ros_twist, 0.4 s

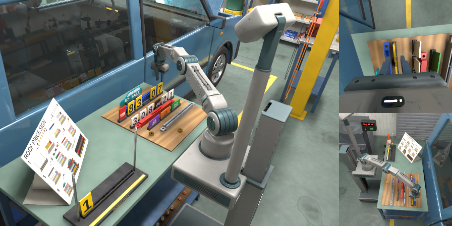R 661 -419 974, -1 -13 -99, -100 1 0, 28. Base. Camera -256 1067 1905, 40 -72 -56, -84 -53 9

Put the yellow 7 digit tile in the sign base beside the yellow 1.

twist: {linear: {x: 0.004, y: -0.012, z: -0.021}, angular: {x: -0.01, y: 0.01, z: 0.00}}
gripper: {position: 0.028}
cmd_vel: {linear: {x: 0.000, y: 0.000}, angular: {z: 0.000}}
